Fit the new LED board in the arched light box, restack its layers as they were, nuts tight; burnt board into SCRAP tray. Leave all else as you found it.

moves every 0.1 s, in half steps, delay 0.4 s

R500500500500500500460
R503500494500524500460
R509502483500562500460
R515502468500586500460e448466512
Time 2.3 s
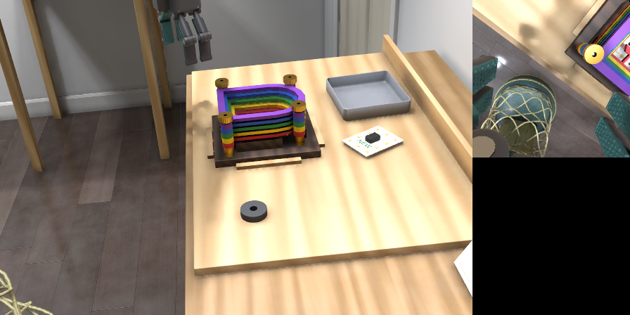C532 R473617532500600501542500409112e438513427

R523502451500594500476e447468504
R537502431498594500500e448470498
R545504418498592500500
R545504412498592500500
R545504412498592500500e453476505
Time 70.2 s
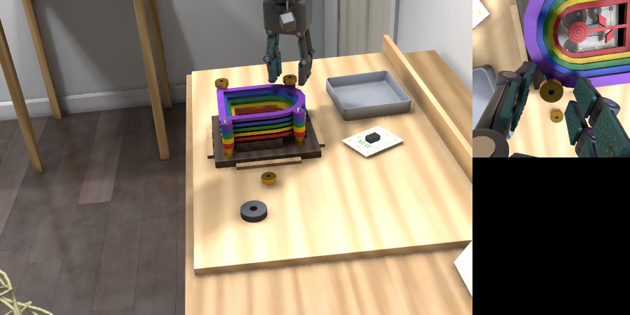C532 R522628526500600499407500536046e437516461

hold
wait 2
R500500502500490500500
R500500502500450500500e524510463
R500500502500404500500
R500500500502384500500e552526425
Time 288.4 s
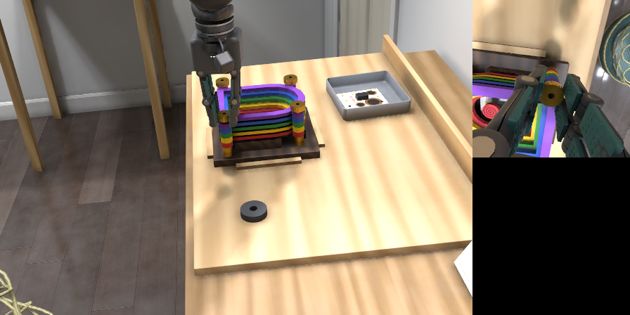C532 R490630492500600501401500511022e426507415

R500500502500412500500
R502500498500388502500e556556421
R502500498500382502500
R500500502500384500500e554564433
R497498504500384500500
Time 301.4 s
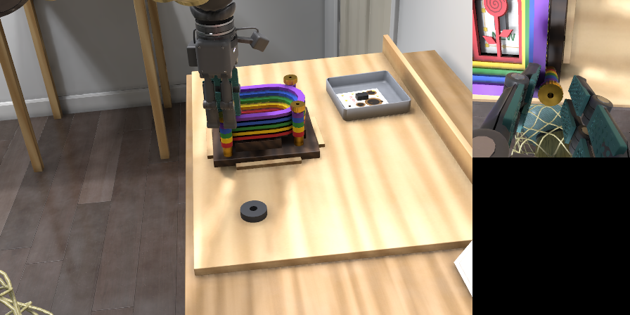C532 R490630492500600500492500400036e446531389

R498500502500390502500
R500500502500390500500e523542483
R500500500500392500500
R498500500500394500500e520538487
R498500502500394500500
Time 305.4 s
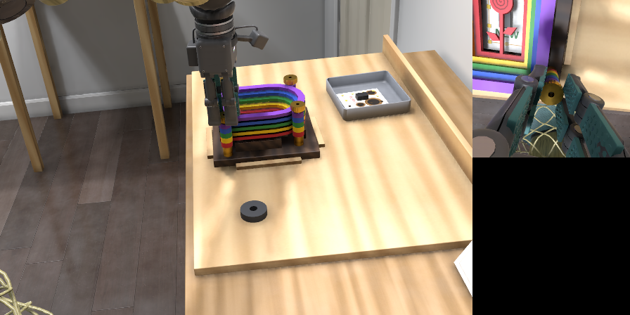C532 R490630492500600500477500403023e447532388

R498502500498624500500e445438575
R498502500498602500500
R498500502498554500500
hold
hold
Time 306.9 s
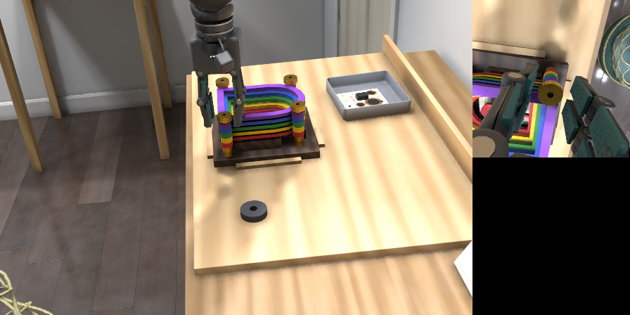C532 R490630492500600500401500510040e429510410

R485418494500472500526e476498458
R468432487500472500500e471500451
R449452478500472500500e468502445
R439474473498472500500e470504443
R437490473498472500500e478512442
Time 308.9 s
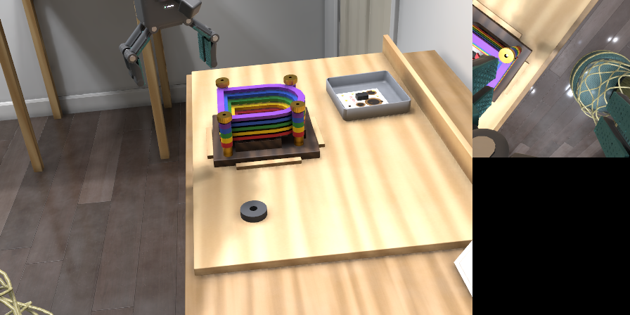C532 R472605484500600500409500459111e419514382

hold
hold
hold
hold
hold
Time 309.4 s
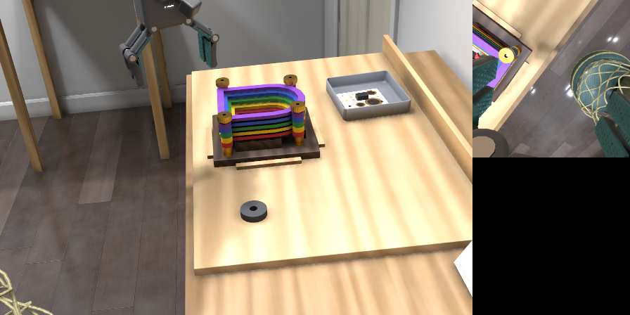C532 R472605484500600500409500459111e419514382

done
